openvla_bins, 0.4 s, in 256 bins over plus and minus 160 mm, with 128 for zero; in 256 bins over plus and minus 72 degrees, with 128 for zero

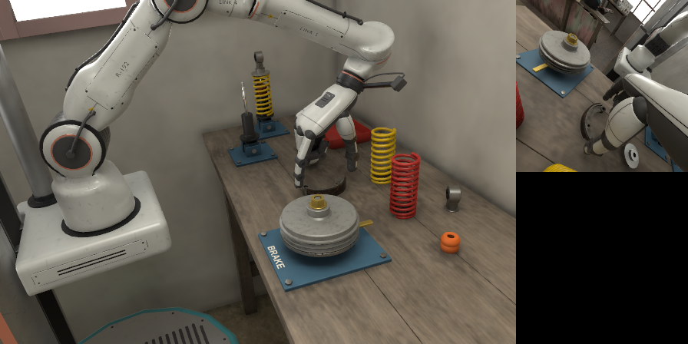R 155 1 935, 11 88 46, -92 26 -29, 81, tips 21 -4 177, 21 136 178, 9 61 105, -14 57 94, -30 55 85. Base. Camera 497, -11 -88 -46

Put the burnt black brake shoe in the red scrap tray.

128 143 136 128 128 128 151 128 128 128 128 128 128 128 128 128 128 128 128 128 128 128 128 128 128
